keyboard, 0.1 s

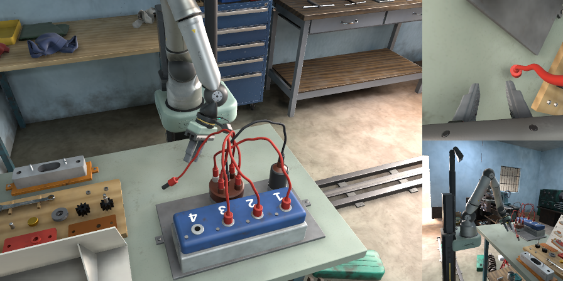R -69 743 864, -36 84 -39, -51 -53 -68, 36. Base. Camera 819, 0 61 79, 100 1 0

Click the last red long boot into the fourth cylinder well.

> a12 f2 s12 i1 q5 j1
